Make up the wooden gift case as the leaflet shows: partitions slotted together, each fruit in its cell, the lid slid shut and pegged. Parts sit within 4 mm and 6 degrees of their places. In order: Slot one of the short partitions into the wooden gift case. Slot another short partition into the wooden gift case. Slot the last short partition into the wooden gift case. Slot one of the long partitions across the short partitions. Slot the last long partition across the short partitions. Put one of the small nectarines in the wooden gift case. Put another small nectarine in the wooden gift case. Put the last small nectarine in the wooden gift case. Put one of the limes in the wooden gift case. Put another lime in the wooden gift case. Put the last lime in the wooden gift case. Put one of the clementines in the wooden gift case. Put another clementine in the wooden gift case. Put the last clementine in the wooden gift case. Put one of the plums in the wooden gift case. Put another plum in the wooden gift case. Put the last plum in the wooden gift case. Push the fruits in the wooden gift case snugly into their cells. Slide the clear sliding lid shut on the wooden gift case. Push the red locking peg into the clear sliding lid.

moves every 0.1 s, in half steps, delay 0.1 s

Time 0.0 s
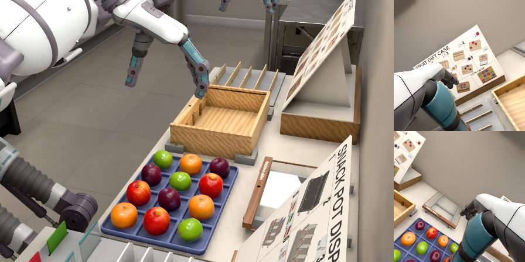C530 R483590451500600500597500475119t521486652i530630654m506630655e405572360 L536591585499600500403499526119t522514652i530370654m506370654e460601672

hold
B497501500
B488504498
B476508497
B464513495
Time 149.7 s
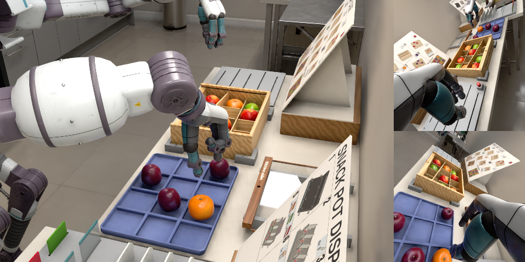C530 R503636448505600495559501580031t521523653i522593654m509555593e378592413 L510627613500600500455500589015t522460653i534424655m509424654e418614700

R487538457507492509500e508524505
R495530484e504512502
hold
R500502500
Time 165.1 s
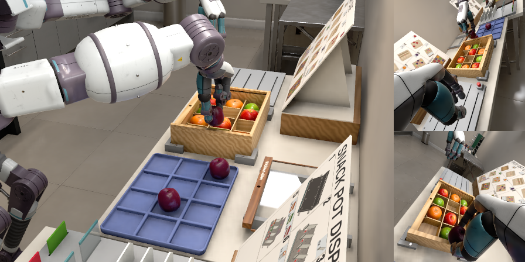C530 R511632504499600500549500587024t522528653i522588655m509555579e398589432 L510627613500600500455500589015t522460653i534424655m509424654e418614700

R578500567e566498595
R572502563e556498592
R557502548
R538502531
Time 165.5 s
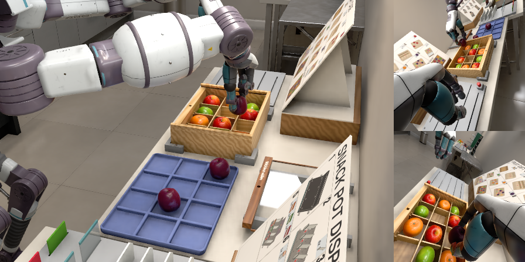C530 R526632518499600500549500587024t522528653i522588655m509555579e412588452 L510627613500600500455500589015t522460653i534424655m509424654e418613700

R519500513
hold
hold
hold
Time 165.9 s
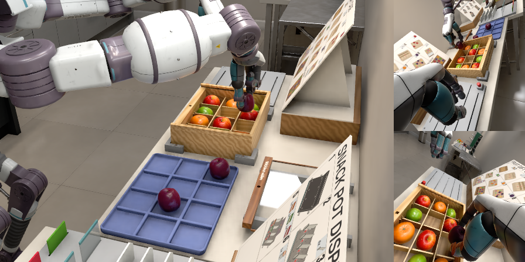C530 R530632521500600500549500587024t522528653i522588655m509555579e416589459 L510627613500600500455500589015t522460653i534424655m509424654e418613700

R500518500
R502534500
R502546500
R502546498
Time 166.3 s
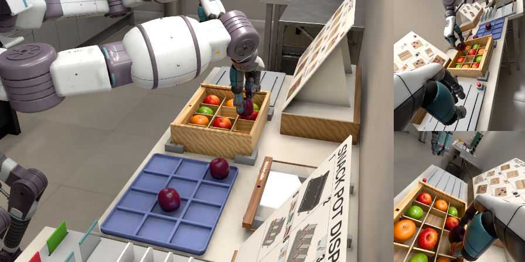C530 R530637521500600500549500587024t522528653i522588655m509555579e415591459 L510627613500600500455500589015t522460653i534424655m509424654e418613700

R500544500e498518496
R500538500e498514498
R500530500e500512498
R500526498
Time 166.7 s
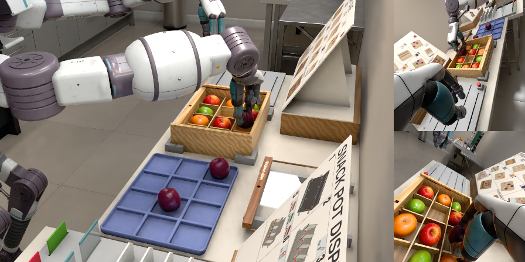C530 R530645521500600500549500587024t522528653i522588655m509555579e415595459 L510627613500600500455500589015t522460653i534424655m509424654e418613700

R500518498
R500506500
hold
hold
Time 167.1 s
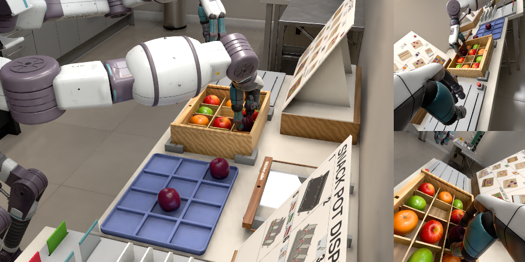C530 R530648521500600500549500587024t522528653i522588655m509555579e415597458 L510627613500600500455500589015t522460653i534424655m509424654e418614700

R500500500t499496500i500505500
Rt498494500
Rt498492500
Rt499495500i501504500
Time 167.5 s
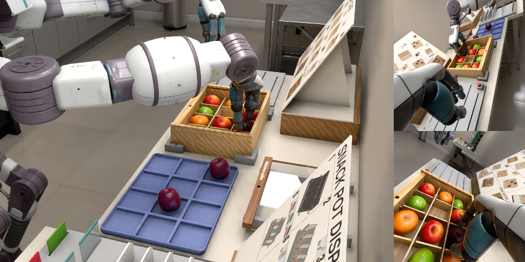C530 R530648521500600500549500587029t521524653i522592655m509555579e415597458 L510627613500600500455500589015t522460653i534424655m509424654e418614700

Rt500499500i502502500
Rt500502500i502501500
Ri502500500
Ri502500500
Rt500501500i502500500
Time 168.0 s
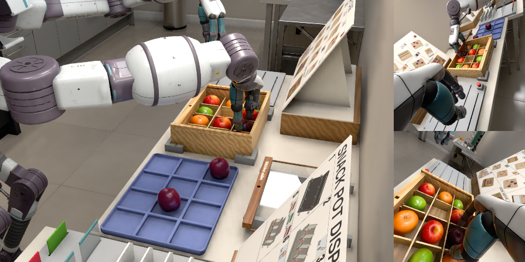C530 R530648521500600500549500587032t520523653i525594655m509555579e415597458 L510627613500600500455500589015t522460653i534424655m509424654e418614700

Ri502500500
Ri502500500
Ri502500500
R500496500t501501500i495502500m499499514
R500478500i494499500
R498458498
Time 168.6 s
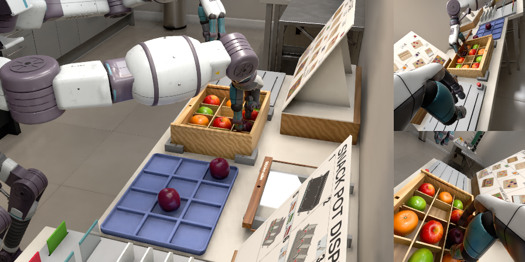C530 R530648521500600500549500587031t520523653i525595655m509554586e415597458 L510627613500600500455500589015t522460653i534424655m509424654e418614700

R493438485500506500500t501503500i498499500
R486432465500512500500t501500500i500499500e478458462
R476450436500522500500e460462433
R464480415500530500500e442476408
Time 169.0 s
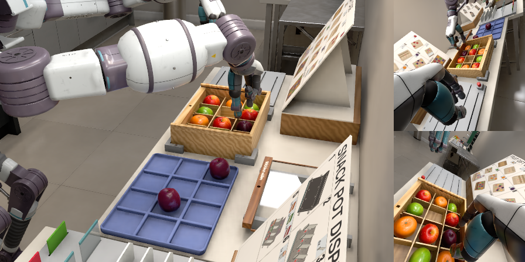C530 R528635516501600500554500584029t521525653i522594655m508554592e413591454 L510627613500600500455500589015t522460653i534424655m509424654e418613700

R458500403502536500500t500499500e436484402
R461502401502536500500
R460500403500534500500
R458504405500534502500e433484427
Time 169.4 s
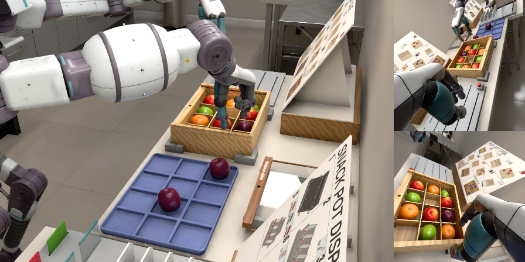C530 R520634495501600500574500567030t522523653i522594655m508554593e400586435 L510627613500600500455500589015t522460653i534424655m509424654e417613700

R462514409500534502500e434488435
R465522417500530500500e444492446
R476532444500520500500
R490530471500510500500
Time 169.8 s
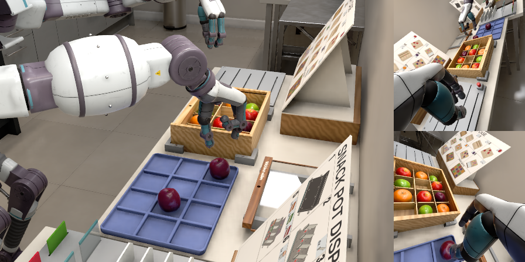C530 R512638477500600500587500549030t522523653i522593655m508554593e387584421 L510627613500600500455500589015t522460653i534424655m509424654e417613700

R497522492
hold
R500500500
hold
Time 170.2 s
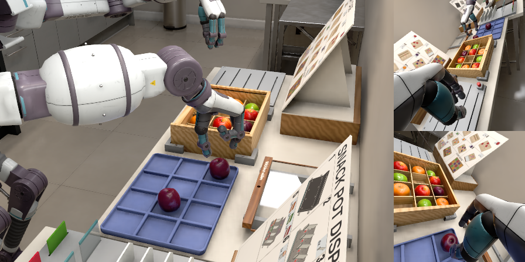C530 R512642475500600500589500546030t522523653i522593655m508554593e384586418 L510627613500600500455500589015t522460653i534424655m509424654e418613700

R500502500t500498500i499501500
R500516502t500494500i499505500
R498532502
R498546502
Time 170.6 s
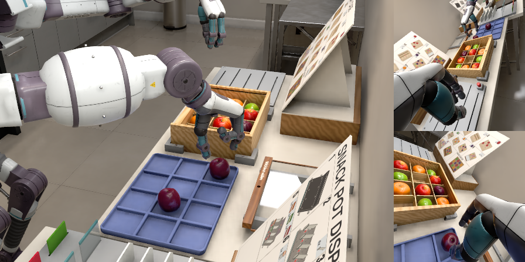C530 R511644475500600500589500547035t521520653i521596655m508554593e384586418 L510627613500600500455500589015t522460653i534424655m509424654e418613700

R498550500e500520498
R498544500e498514498
R500530500e502512500
R500514502e500506500
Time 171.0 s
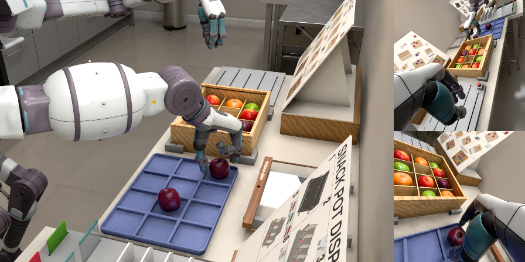C530 R511653475500600500589500546038t521518653i521598655m508554593e384590418 L510627613500600500455500589015t522460653i534424655m509424654e418614700

hold
R500500500
hold
Rt500503500i500498500
Rt500507500i500495500
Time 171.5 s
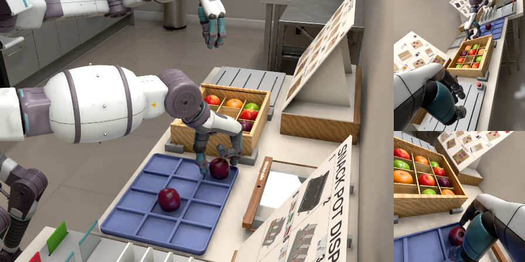C530 R511654475500600500589500547038t521518653i521598655m508554593e384591418 L510627613500600500455500589015t522460653i534424655m509424654e418613700

hold
Ri501495500
Rt500503500i501494500
Rt500503500i501494500
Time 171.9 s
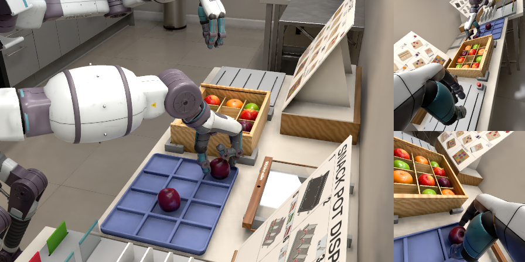C530 R511654475500600500589500547030t521524653i522593655m508554593e384591418 L510627613500600500455500589015t522460653i534424655m509424654e418613700

Rt500503500i500494500
Rt500501500i500497500
Rt501506499i501494499m500500498
Rt501511498i501490498m501499496
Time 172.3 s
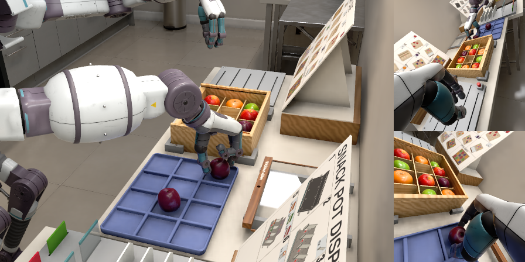C530 R511654476500600500589500547027t521524653i522590655m508554593e384591418 L510627613500600500455500589015t522460653i534424655m509424654e418613700

Rt501512498i501489498
Rt501513498i501487498m500500496
Rm500500496
Rm500500496
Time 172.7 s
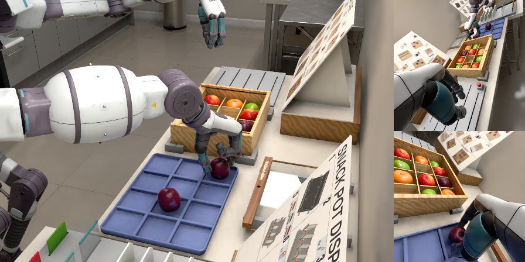C530 R511654475500600500589500547024t522527653i522588655m509554588e384591418 L510627613500600500455500589015t522460653i534424655m509424654e418613700

Rm500500496
hold
Rm500500496
R500498500
